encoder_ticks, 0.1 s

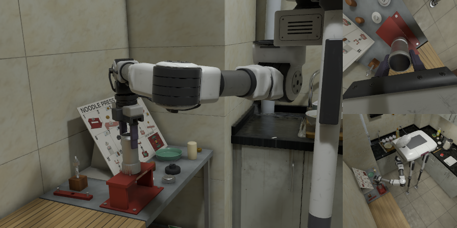R joints -71 95 88 118 85 90 71, 661 88 187, 0 0 -100, -88 47 0, 50. Torso joints 654. Base. Camera 126 920 501, 41 -88 -23, -91 -42 -4
1240,3130,3044,3392,3010,3070,2856,50,654,0,0,2048

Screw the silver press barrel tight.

1240,3121,3038,3396,3016,3078,3170,40,654,0,0,2048
